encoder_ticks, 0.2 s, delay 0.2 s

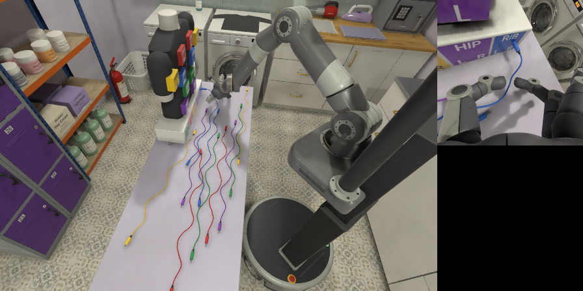R joints -2 54 7 99 39 -25 41, 803 58 66, 71 -6 -70, 26 -91 33, 14, tips 0 -20 158, 30 125 157, 0 17 160, -30 125 157. Torso joints 859. Base. Camera -99 689 887, 51 -39 -76, -58 -81 3
2024,2664,2128,3172,2497,1763,2510,14,0,-20,158,30,125,157,0,17,160,-30,125,157,859,0,0,2048

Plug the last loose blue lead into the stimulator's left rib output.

1822,2649,1997,3193,2937,1715,2499,14,0,-20,158,30,125,157,0,17,160,-30,125,157,859,0,0,2048
